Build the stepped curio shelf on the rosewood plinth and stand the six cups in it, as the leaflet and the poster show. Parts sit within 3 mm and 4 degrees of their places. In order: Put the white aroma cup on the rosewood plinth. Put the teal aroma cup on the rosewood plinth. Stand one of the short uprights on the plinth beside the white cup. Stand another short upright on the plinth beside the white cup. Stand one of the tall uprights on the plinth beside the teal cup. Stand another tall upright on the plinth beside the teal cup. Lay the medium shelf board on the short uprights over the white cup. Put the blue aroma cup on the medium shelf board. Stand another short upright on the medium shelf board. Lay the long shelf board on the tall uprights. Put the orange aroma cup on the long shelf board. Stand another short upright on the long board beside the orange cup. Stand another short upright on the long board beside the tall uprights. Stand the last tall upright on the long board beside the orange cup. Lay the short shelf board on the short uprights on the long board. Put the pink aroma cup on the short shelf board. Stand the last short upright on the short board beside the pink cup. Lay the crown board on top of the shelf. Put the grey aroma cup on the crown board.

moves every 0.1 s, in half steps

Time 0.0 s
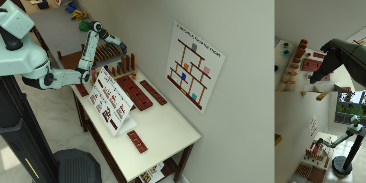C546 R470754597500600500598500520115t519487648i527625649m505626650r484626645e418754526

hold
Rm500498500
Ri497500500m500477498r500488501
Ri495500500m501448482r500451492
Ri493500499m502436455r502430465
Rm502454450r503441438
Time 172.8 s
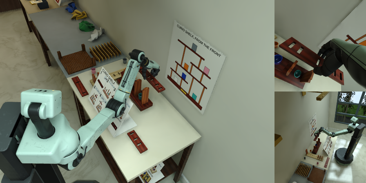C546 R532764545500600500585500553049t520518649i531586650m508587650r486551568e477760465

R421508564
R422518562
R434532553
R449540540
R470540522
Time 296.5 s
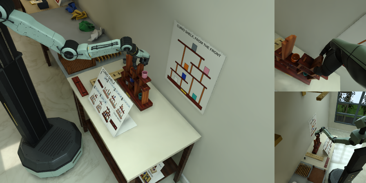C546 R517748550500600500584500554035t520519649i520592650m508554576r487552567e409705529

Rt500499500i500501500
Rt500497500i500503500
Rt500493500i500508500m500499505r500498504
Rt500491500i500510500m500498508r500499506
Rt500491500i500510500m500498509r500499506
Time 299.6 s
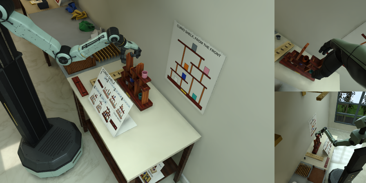C546 R496736556501600500584499554085t520504649i531608650m508609650r487548579e398717532

R397512528500502502500t500503500i500498500m500496500
R397514528t500502500m500499500
R395518528t500499500m500499500
R397520528t500502500
R397526528t500506500i500497500m500496500r500500499
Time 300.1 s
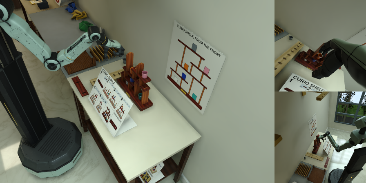C546 R467740564502600500585498553081t520505649i531606650m508605650r487548579e376732535

R399530526t500499500i501500500m500501500r500500501
R399536526500500504500t500499500i501500500m500501500
R401538526t500499500i500501500r500500501
R403542526
R405546526500500502500
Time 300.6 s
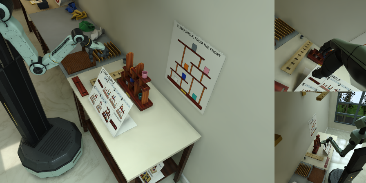C546 R440751572501600500585499553080t520507649i531605650m508606650r487548580e350741534

R407550525
R409552525
R409554523500500502500
R411558523
R417564523
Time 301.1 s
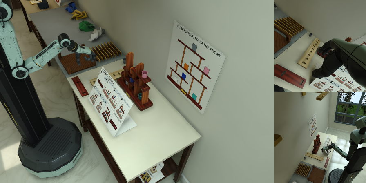C546 R415766578500600499585500553080t520507649i531605650m508606650r487548580e322743526

R423572521
R431580517
R439586516502502500500
R450592512
R460598511
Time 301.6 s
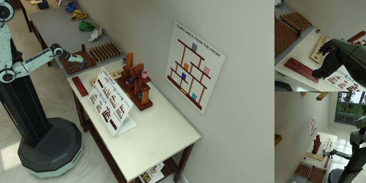C546 R398790583500600500586500552080t520507649i531605650m508606650r487548580e307739512

R474604509
R484606505
R492600502
R498590500
R500570500500500500500
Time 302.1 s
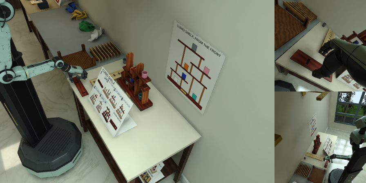C546 R394815584500600500585500552080t520507649i531605650m508606650r487548580e307739510

R502546500
R502524500
hold
R500500500
hold
hold
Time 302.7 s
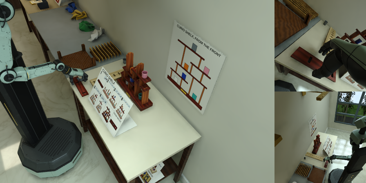C546 R394821584500600500585500552080t520507649i531605650m508606650r487548580e308739511

R502518500t500501500i500498500m500497500
R502536500t500504500i500496500m500495500
R500538500i500496500m500495500
R500528500i500495500m500495500
R500516500t500503500i500495500m500495500
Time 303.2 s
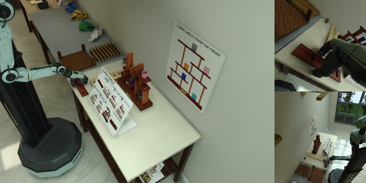C546 R395829584500600500585500552070t520510649i531600650m508599650r487548580e310740513

Rt500503500i500495500m500495500
Rt500503500i500495500m500495500
Rt500503500i500495500m500495500
Rt500504500i500495500m500495500
Rt500504500i500495500m500495500
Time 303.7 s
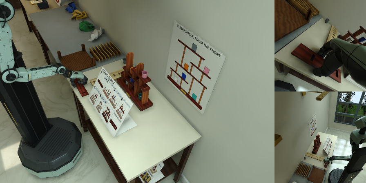C546 R395829584500600500585500552059t520515649i531594650m508592650r487548580e310740513

Rt500504500i500495500m500495500
Rt500505500i500494500m500495500
Ri500494500m500499500
Rt500500499i500494500
Rt500508499i499496499m500496499r500500499
Rt501522497i499490498m500489497r500500497
Rt502536492i498484496m500483495r500500496
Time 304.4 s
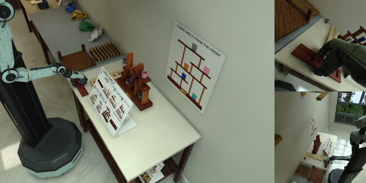C546 R395829584500600500586500552052t520517649i531588650m508588650r487548580e310740513

Rt503538491i498482496m499482494r500500496
R500498500t503538490i498480495m499480493r500500496
R500478500r500500497
R502452500r500500497
R506422500t503538490r500501497
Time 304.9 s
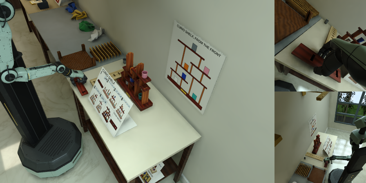C546 R395824584500600500586500552049t520519649i531588650m508588650r487548573e309739512

R510404500
R518398499r500501497
R526396497
R536398497r500501497
R546402498
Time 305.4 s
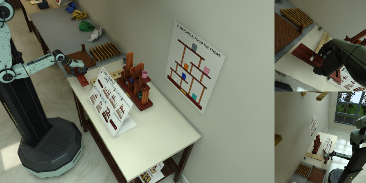C546 R400797583500600500586500552049t520519649i531588650m508588650r487550569e307739513

R554408498
R562412496r500502499
R570418495
R576422495
R578426493
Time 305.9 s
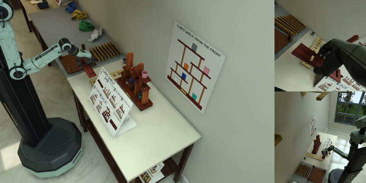C546 R418773582500600500585500552049t520519649i531588650m508588650r487552567e321743525

R580428493
R584432493
R584436493
R586438493498500498500
R588440491
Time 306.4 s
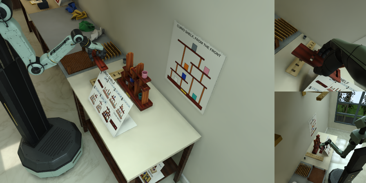C546 R441755580500600499585500552049t520519649i531588650m508588650r487552567e348741535

R590444491
R592448491
R594452492
R596454492500498498500
R598460490
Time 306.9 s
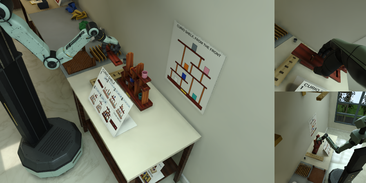C546 R467741577500600499585501553049t520519649i531588650m508588650r487552567e375732540

R598464490
R598468492
R598472492
R594480492
R582490493
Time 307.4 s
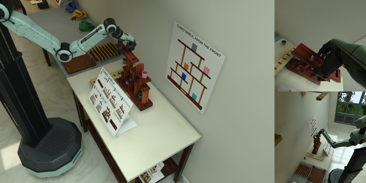C546 R494734575499600499585501553049t520519649i531588650m508588650r487552567e397717541

R558504494
R534512497
R512510498
hold
hold
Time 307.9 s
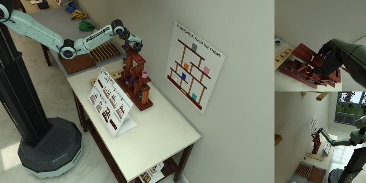C546 R503735574500600499585500553049t520519649i531588650m508588650r487552567e402712541

R500500502
hold
hold
hold
hold
R498500500
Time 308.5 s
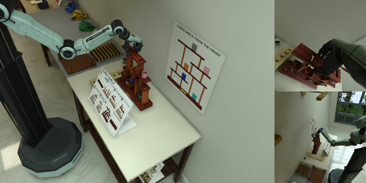C546 R503735574501600499585500553049t520519649i531588650m508588650r487552567e402712541

R498506500
R498510500
R500510498
R500510498
R498510500
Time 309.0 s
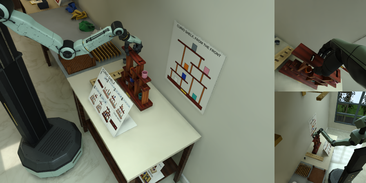C546 R503738574501600499585500553049t520519649i531588650m508588650r487552567e401713541

R498510500
R498510500
R500510500
R500510500
R500510500
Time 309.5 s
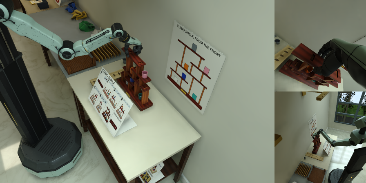C546 R503741574501600499585500553049t520519649i531588650m508588650r487552567e400714541

hold
hold
hold
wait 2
R500502500500498500500t502524496i499488498m499488497
Rt500504500i500498500m500498500
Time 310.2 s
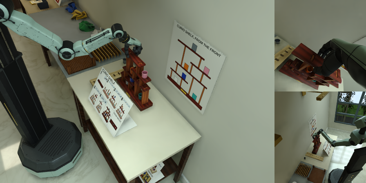C546 R503742574501600499585500553049t520519649i531588650m508588650r487552567e400714541

Rt500499500i500501500m500501500
hold
Rt500500499i500501500m500501500
Ri500501500m500501500
Rt500497500i500504500m500504500
